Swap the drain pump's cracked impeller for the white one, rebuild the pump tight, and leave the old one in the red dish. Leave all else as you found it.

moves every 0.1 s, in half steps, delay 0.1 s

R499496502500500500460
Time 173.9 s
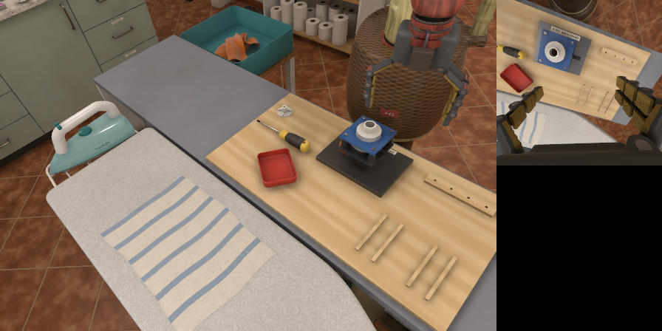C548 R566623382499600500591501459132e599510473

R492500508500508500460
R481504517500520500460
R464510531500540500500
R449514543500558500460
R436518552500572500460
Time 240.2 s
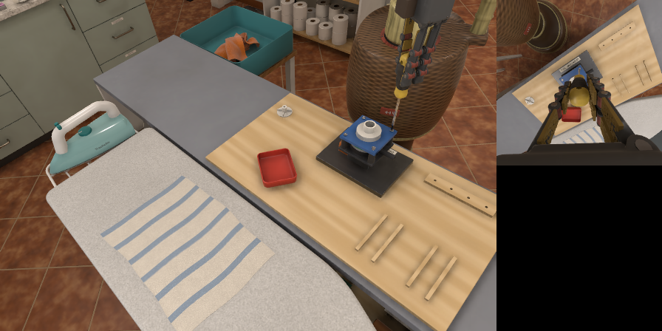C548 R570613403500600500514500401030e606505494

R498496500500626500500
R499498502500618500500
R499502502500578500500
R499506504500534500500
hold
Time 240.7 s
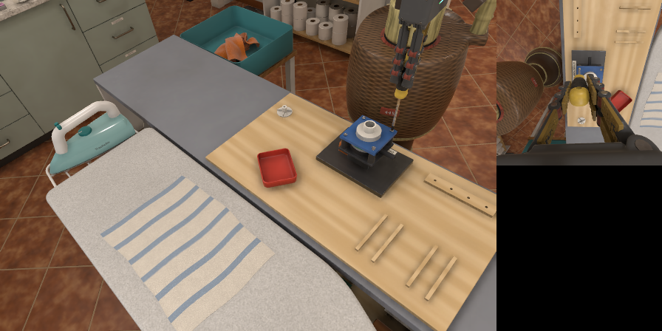C548 R570613403500600500432500427030e606505494

Re494490485
hold
R499500502
hold
R499500504500472500500
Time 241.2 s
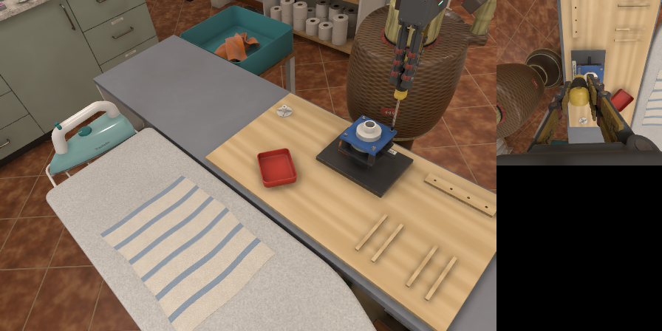C548 R570614403500600500431500428030e606504494

R499500504500426500500
R499500506500390500500
R499500506500376500500
R499500506500372500500
R497500505500372500500
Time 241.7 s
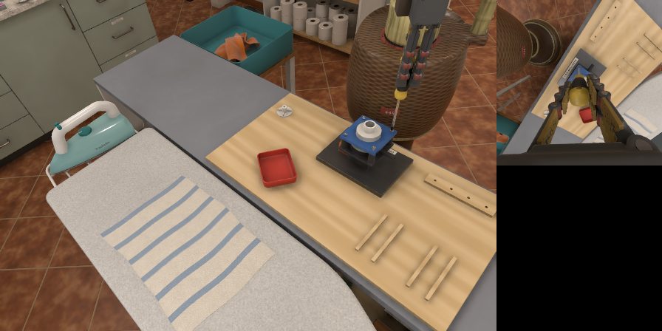C548 R571614403500600500498500400030e606504494

R497500505500372500500
R497500505500372500500
R497500505500372500500
R497500503500372500500
R497500503500372500500
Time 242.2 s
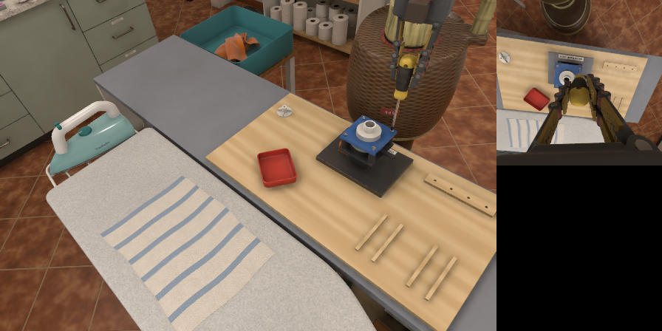C548 R570614404500600499582500443030e606504494

R497500503500372500500
R497500503500372500500
R497500503500372500500
R497500503500372500500
R499500502500372500500
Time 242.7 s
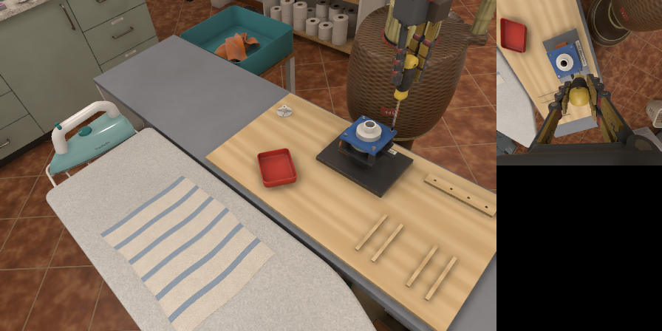C548 R570613403500600500583500556030e606504494

R499500502500372500500
R499500502500372500500
R499500502500372500500
R499500502500372500500
R500500502500372500500
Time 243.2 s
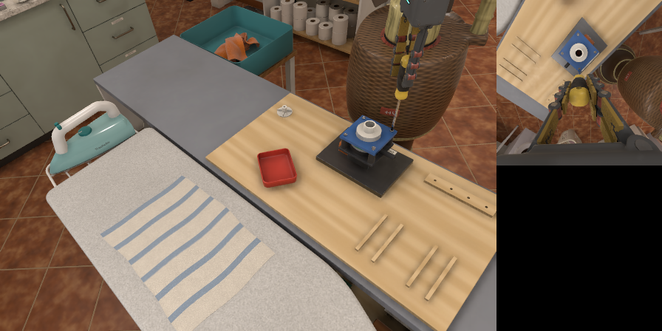C548 R570613403500600500489500599030e606505493

R500500502498372500500
R501498504498398500500
R499492504500444500500
R499490502500508500500
R497490503500570500500
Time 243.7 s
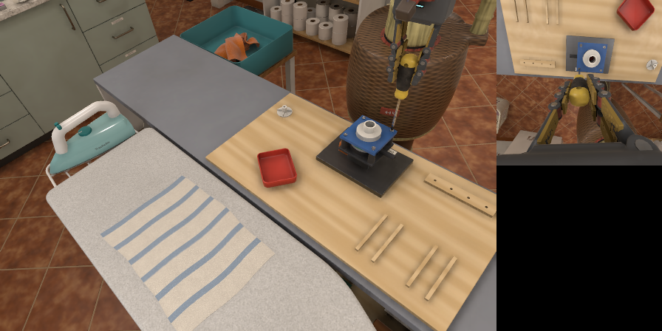C548 R570613403500600500422500563030e606505493

R497494505500610500500
R498496507500624500500
R499496506502624500500
R499496504502624500500
R499496502502626501500
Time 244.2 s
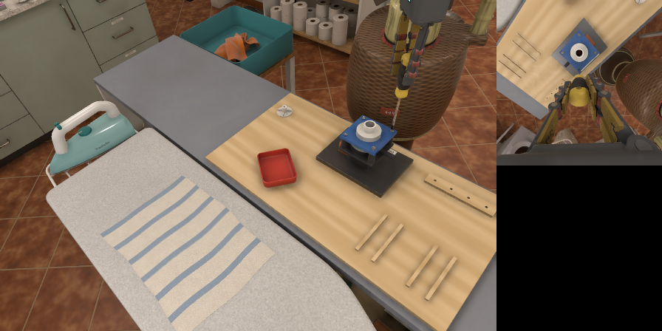C548 R570613403500600500506500600030e606504494

R499496504500626502500
R499496504500626500500e497494495
R499496506500626500500
R499496504500626500500
R501500504500626500500
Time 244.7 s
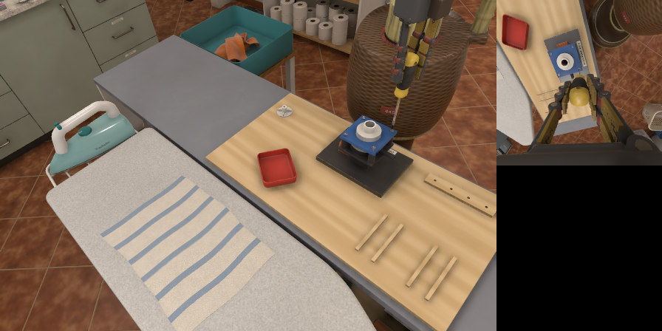C548 R570612404500600500591500541030e606503494

R503498503500626500500
R501496504502626500500
R501496504502626500500
R500496502500626500500
R500496502500626500500
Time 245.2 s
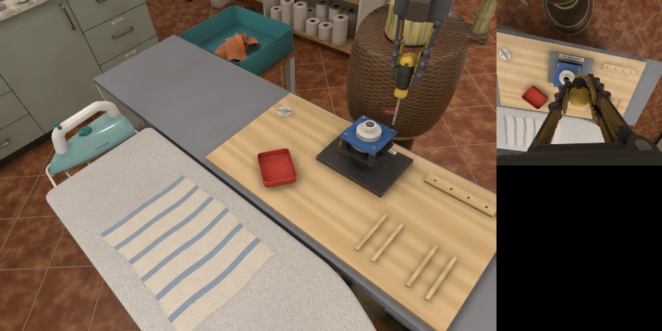C548 R570613404500600500578500438030e606504494

R500496502500626500500
R500496502500626500500
R500498502500626502500
R499496502500626500500
R499496502500626500500
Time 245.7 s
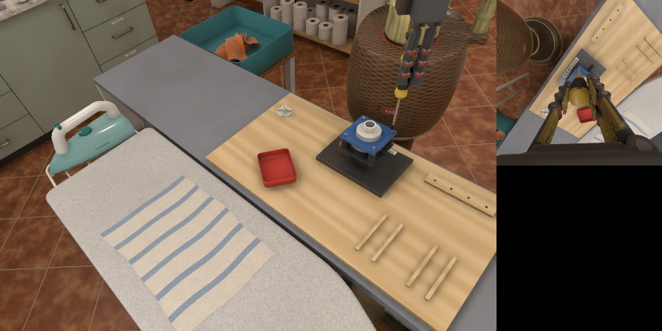C548 R571613403500600500481500402030e606504494

R498498500500600500500
R499504502500554500500
R499506502500516500500
hold
hold
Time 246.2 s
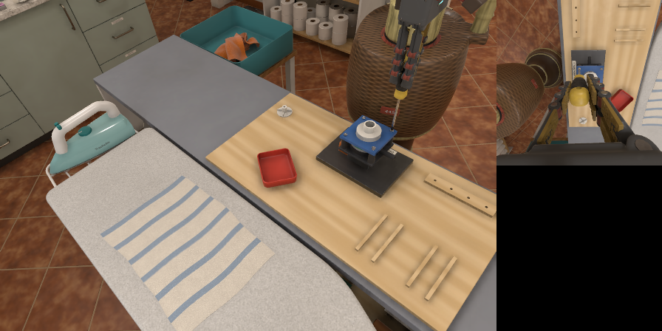C548 R570613403500600500431500427030e606504494

R499500504500452500500
R499500504500402500500
R499500506500374500500
R499500506500372500500
R499500506500372500500
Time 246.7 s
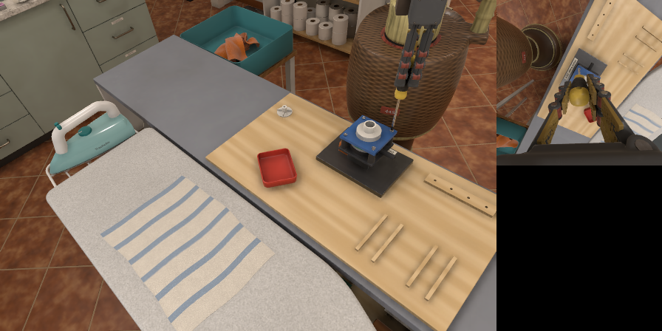C548 R570613403500600500477500403030e606504494

R497500505500372500500
R497500505500372500500
R497500505500374500500
R497500505500374500500
R497500505500372500500
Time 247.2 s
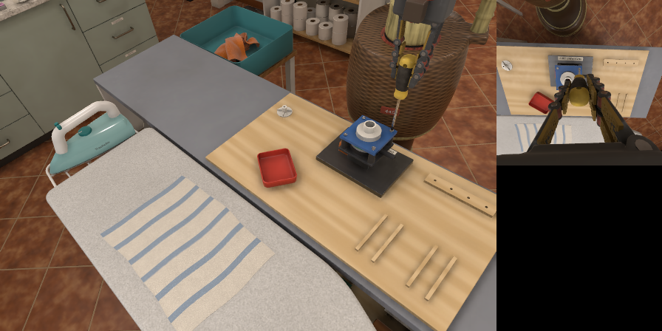C548 R570613404500600500575500434030e606504494

R497500503500372500500
R497500503500372500500
R497500503500372500500
R497500503500372500500
R499500502500372500500
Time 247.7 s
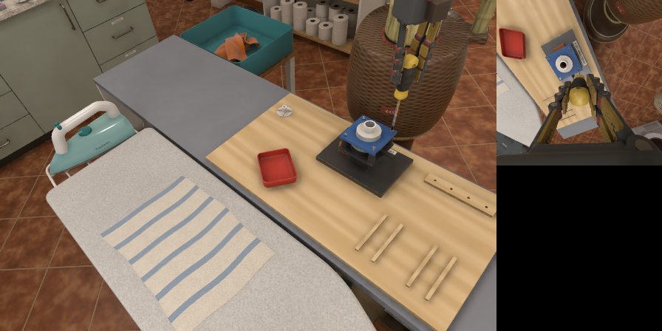C548 R570613403500600500593500536030e606504494

R499500502500372500500
R499500502500372500500
R499500502500372500500
R499500502500372500500
R499500502500372500500
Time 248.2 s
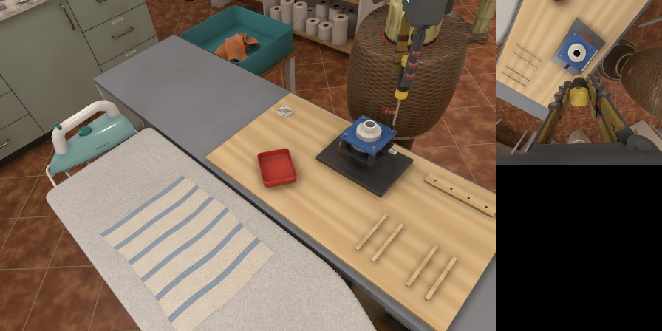C548 R570613403500600500500500600030e606504493

R500500502500372500500
R500500502498380500500
R501496504498420500500
R499490504500474500500
R499490502500540500500
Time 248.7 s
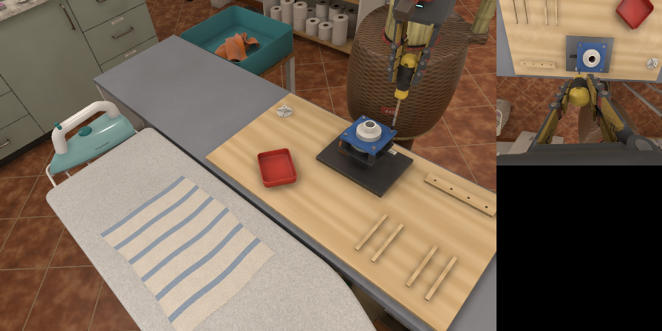C548 R570613403500600500424500565030e606504493

R497492503500592500500
R497496505500620500500
R498496507502626500500
R499496506502626500500
R499496504500626502500
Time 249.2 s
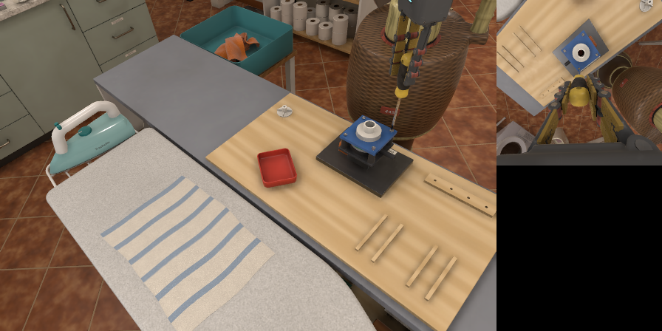C548 R570612403500600500485500599030e606504494

R499496504500626502500
R499496504500626500500
R499496504500626500500
R499496504500626500500
R501496504500626500500
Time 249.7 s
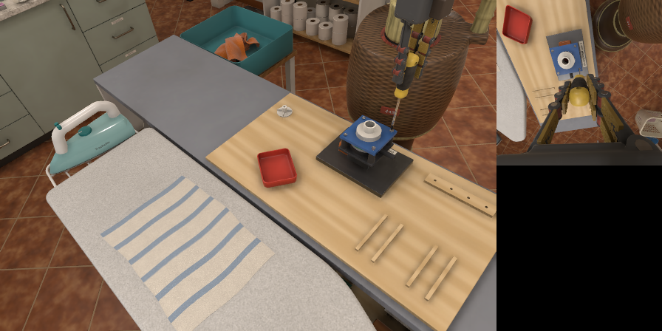C548 R570612403500600500587500550030e606504494

R501496504500626500500
R501496504502626500500
R501496504502626500500
R500498502500626500500
R500498502500624500500
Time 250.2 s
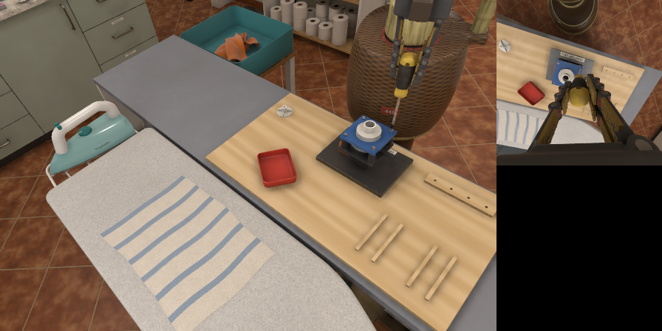C548 R570612404500600501590500456030e606504494

R501496504500626500500
R500496502500626500500
R500496502500626502500
R500496500500626500500
R498496500500626500500
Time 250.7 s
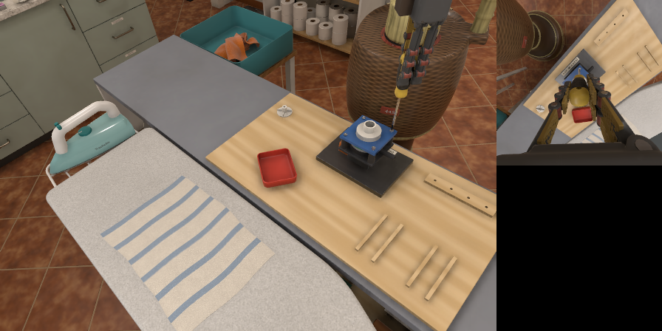C548 R570613403500600500492500400030e606504494

R499498502500618500500
R499502502500578500500
R499506504
R499504502500506500500
hold
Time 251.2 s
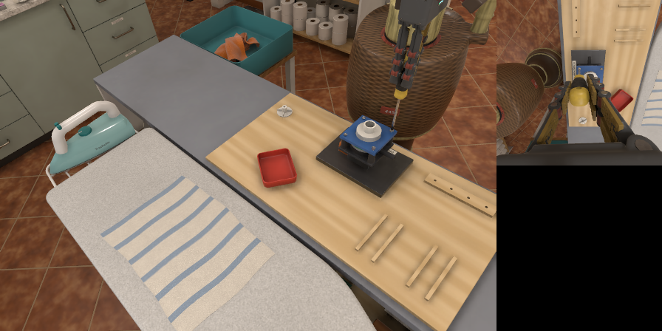C548 R570613403500600500431500427030e606504494

hold
hold
R499492504e500514500
R499484504
hold
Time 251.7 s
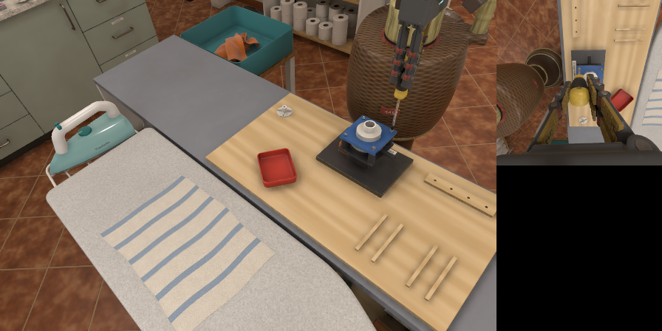C548 R570613403500600500431500428030e606504494

R497488505
R497500505
R497504503
R499508502
R499508502
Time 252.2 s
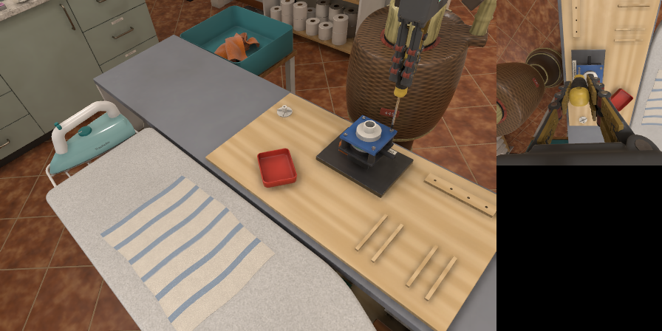C548 R570612403500600500431500427030e606505494

R499504504
R499500504
hold
hold
R499500502500452500500
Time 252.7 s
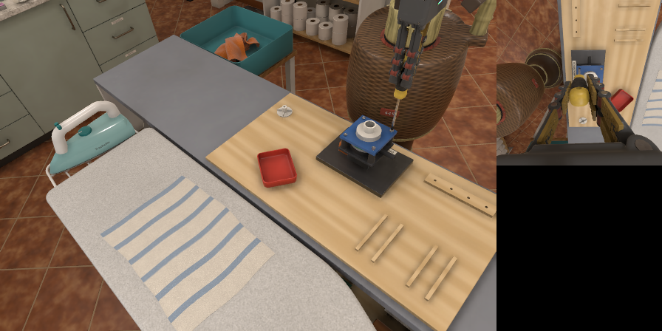C548 R570613403500600500431500427030e606506494

R501500504500404500500
R501500504500376500500
R499500504500374500500
R499500504500372500500
R499500504500372498500
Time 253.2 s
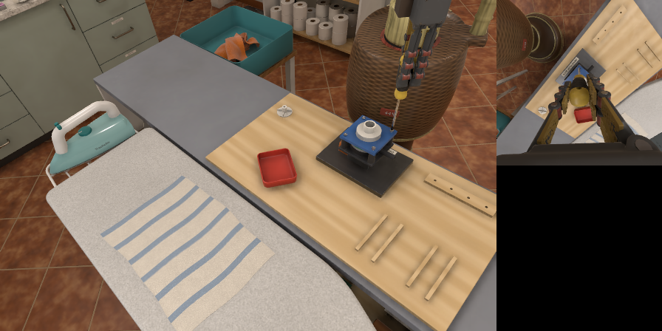C548 R570613403500600500508500400030e606506494

R499500504500372500500
R499500504500374500500
R499500504500374500500
R499500504500372498500
R499500504500372498500
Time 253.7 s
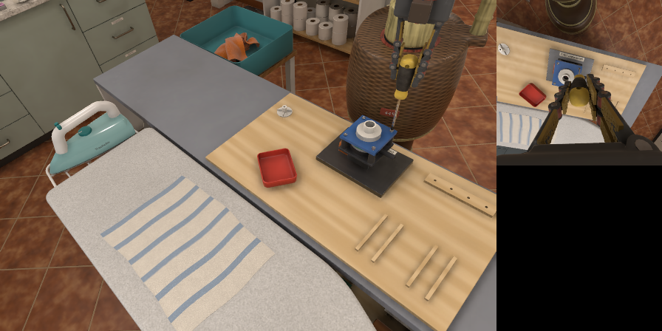C548 R570613403499600500592500461030e606506494

R499500504500372500500
R499500504500374500500
R499500502500374500500
R499500502500374500500
R499500502500372500500
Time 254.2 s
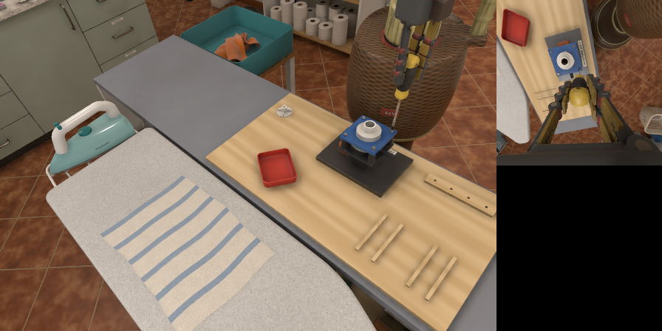C548 R570613403500600500584501555030e606506494

R499500504500372500500
R499500504500372500500
R499500504500372500500
R499500504500372500500
R499500502500374500500
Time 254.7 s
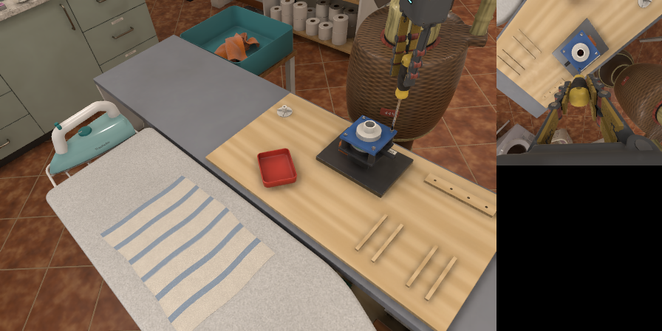C548 R570613403500600500489500599030e606506494

R499500502500382500500
R499496504500422500500
R499490504500474500500
R499490504500540500500
R499492504502592500500
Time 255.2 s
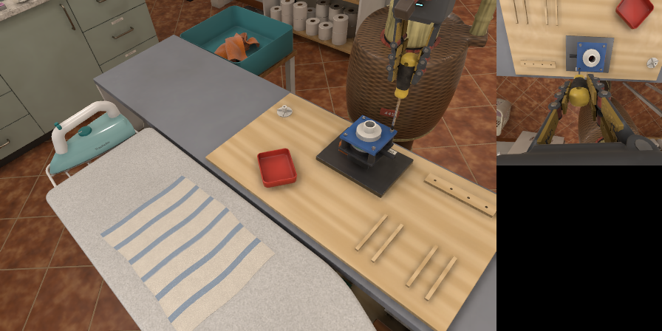C548 R570613403500600500425500566030e606506495

R499496504502620500500
R499496502500624502500
R499496502500624502500
R501496504500626500500
R501496504500626500500
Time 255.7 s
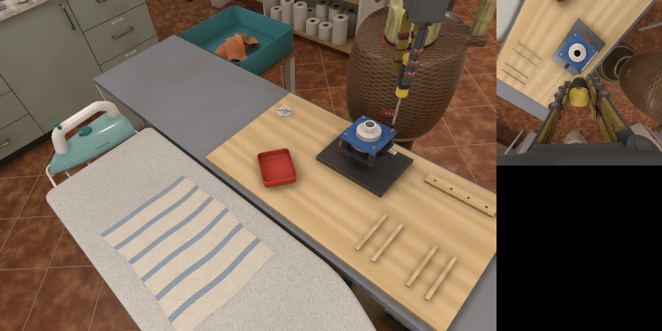C548 R570612403499600500507500600030e606505495

R499496504500626500500
R499498504502626500500
R500498502502626500500
R500498502500626500500
R500496502500626502500
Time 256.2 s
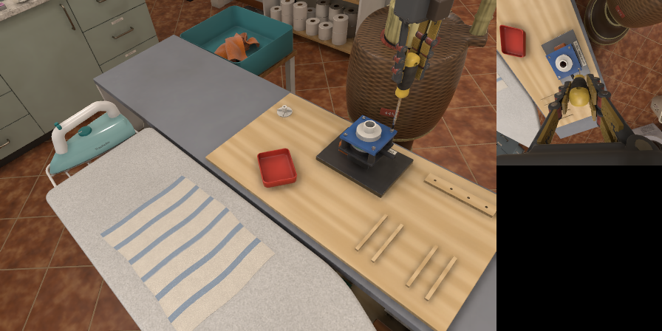C548 R570612403500600501592500540030e606506494

R499496504500626500500
R499496502500626500500
R499496502500626500500
R499496502500626500500
R499496502500626500500
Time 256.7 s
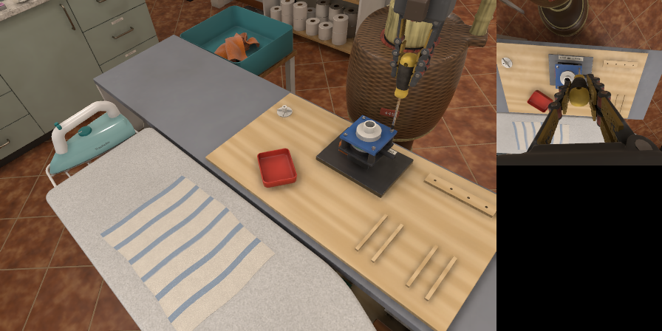C548 R570612403500600500570500429030e606506494

R499496502500626500500
R499496502500626500500
R499496502500626500500
R499496504500626500500
R499498504500618500500
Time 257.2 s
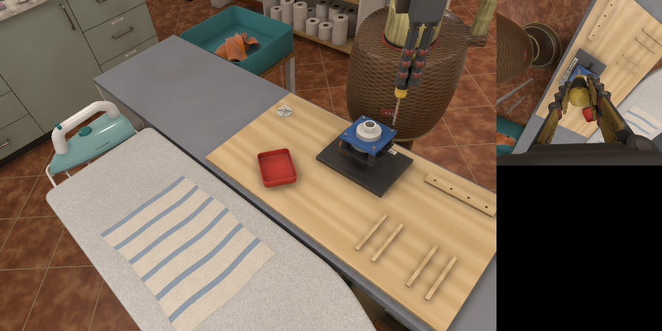C548 R570612403500600500470500405030e606506494

R499502504500578500500
R499506502
R499504502500506500500
hold
hold
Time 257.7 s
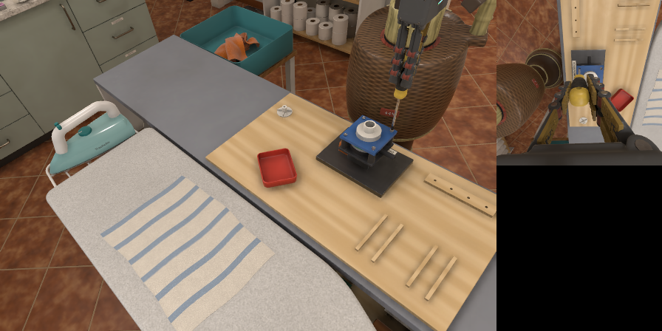C548 R570613403500600500431500428030e606506494

R499500504500454500500
R499500504500408500500
R499500504500380500500
R499500504500378500500
R499500504500378500500
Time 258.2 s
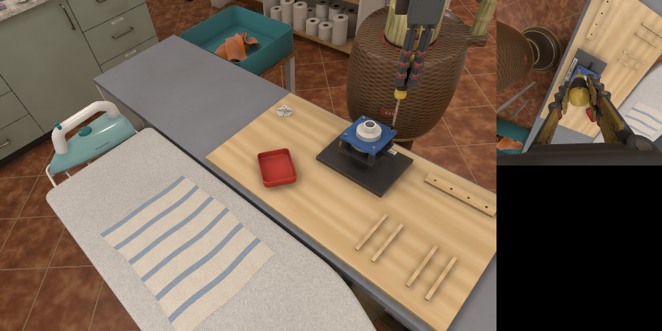C548 R570613403500600500473500404030e606506494

R499500504500380500500
R499500504500380500500
R499500504500378500500
R499500504500378500500
R499500504500378500500
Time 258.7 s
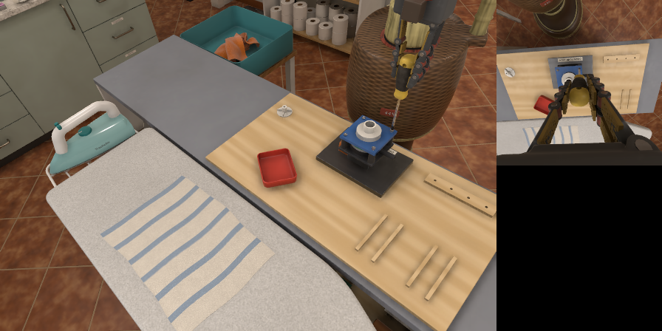C548 R570613403500600500576500435030e606506494

R499500504500378498500
R499500504500378498500
R499500504500380500500
R499500504500380500500
R499500504500378500500
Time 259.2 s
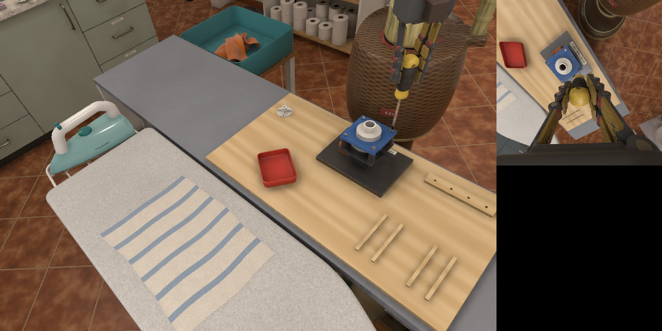C548 R570613403500600500598500521030e606506494

R499500504500378500500
R499500504500378500500
R499500504500378500500
R499500502500378500500
R499500502500380500500
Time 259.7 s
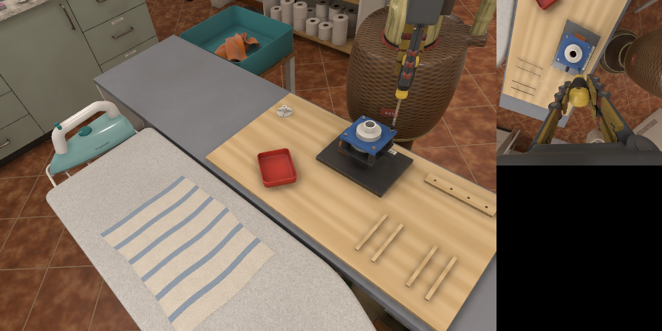C548 R570613403500600500531500595030e606506494

R499500502500380500500
R499500504500386500500
R499500504500424500500
hold
R499500504500492500500
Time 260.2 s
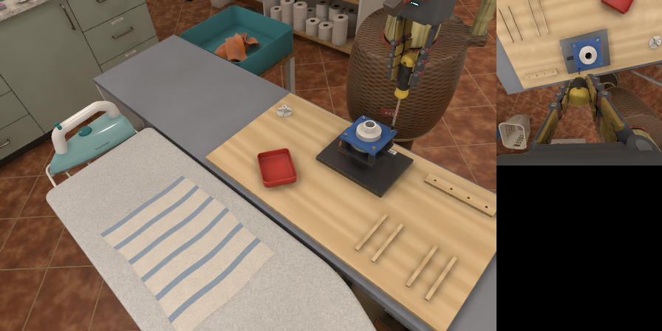C548 R570613403500600500442500581030e606506494

hold
hold
hold
R499494504500494500500
R499486504500490500500
R499482504500496500500
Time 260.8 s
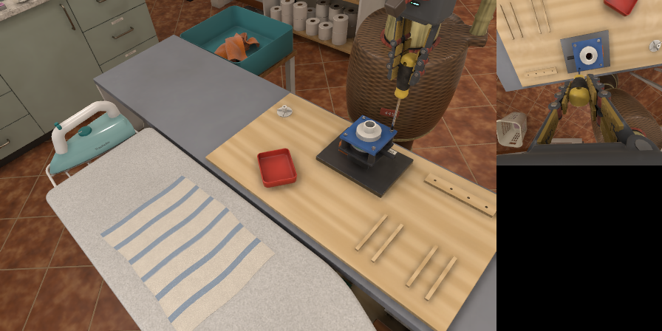C548 R570613403500600500439500579030e606506494

R499484504500514500500
R501490504502556500500
R499494502502596500500
R497494505500620500500
R496490507500624500500
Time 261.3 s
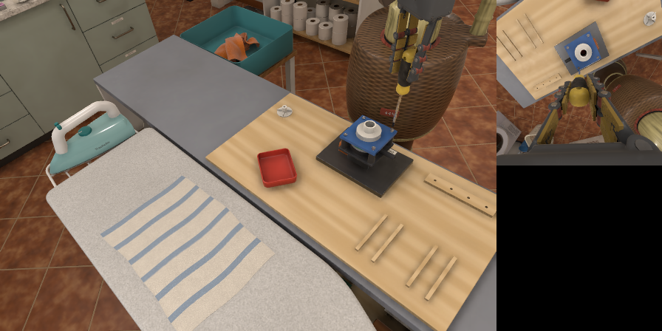C548 R570611403500600501468499595030e606505495

R494486510500624500500
R491488513502624501500
R489492513502624501500
R487494513500624500500
R487496515500624500500
